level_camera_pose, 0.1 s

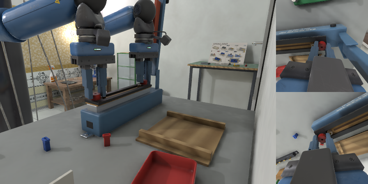R -109 116 436, 0 100 0, 78 0 62, 25. L 21 114 626, 0 100 0, 78 0 62, 23. Base. Camera 224, 0 25 97, 100 -1 0
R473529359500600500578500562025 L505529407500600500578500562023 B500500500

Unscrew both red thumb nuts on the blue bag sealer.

R473529359500600500579500562019 L505529407500600500579500561020
